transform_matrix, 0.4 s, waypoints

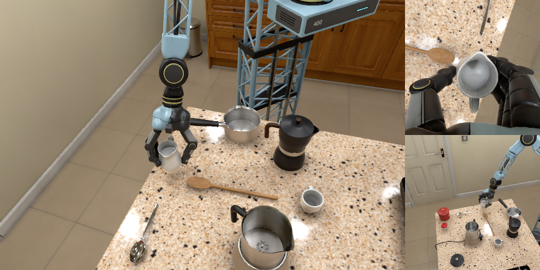R 282 -684 95, 28 -28 -92, -49 -86 12, 68, tips 0 -47 176, 30 33 177, 0 45 178, -30 34 177. Camera 865 -803 786, -64 26 -72, 44 90 -6
matrix: 0.826 -0.492 0.276 0.282 -0.418 -0.862 -0.285 -0.684 0.378 0.120 -0.918 0.095; gripper: 0.068; thumb: 0.000 -0.047 0.176; index: 0.030 0.033 0.177; middle: 0.000 0.045 0.178; ring: -0.030 0.034 0.177

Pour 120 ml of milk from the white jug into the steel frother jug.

matrix: 0.897 -0.328 0.298 0.345 -0.269 -0.937 -0.221 -0.658 0.352 0.118 -0.929 0.156; gripper: 0.054; thumb: 0.000 -0.026 0.172; index: 0.030 0.026 0.176; middle: 0.000 0.029 0.175; ring: -0.030 0.026 0.176
